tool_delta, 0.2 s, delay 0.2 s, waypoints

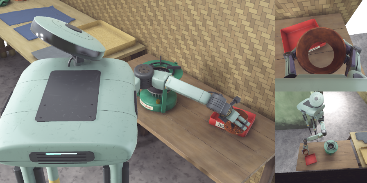R 508 1035 1238, 61 69 38, 53 0 -85, 100. Base. Camera 1901, 1 58 82, 100 -2 0

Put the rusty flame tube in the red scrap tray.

R545435549499500500494 B500500500
